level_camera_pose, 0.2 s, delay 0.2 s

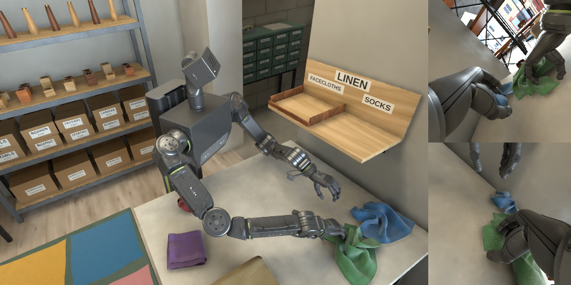R 369 882 583, 21 98 8, 92 -22 32, 42, tips 13 12 104, 18 67 105, 3 67 105, -11 67 102, -24 68 92. L 393 806 695, 32 90 -30, -66 44 62, 36, tips 13 -15 104, 17 -64 105, 4 -64 105, -11 -64 102, -23 -66 92. Base. Camera 907, -4 58 81, 100 8 0
R592721396521598508592478532042t500500500i500500500m500500500r500500500l500500500 L598702424532590470434544562036t500500500i500500500m500500500r500500500l500500500 B500500500

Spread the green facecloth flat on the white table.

R592722396521597508591477535042l500499500 Lt500501500i500499500
